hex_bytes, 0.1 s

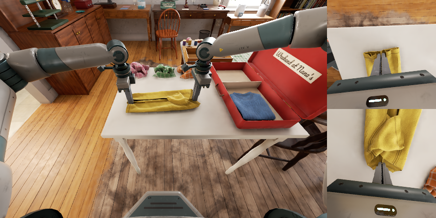R 170 459 489, 0 100 1, -11 -1 99, 2. L -172 459 461, 0 100 0, -11 0 99, 3. Base. Head 0 48. Camera 477, 0 75 67, 100 0 0

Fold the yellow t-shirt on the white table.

80B7867FD817801891FFD7F48647FF7F77FF890FFF800800800800800
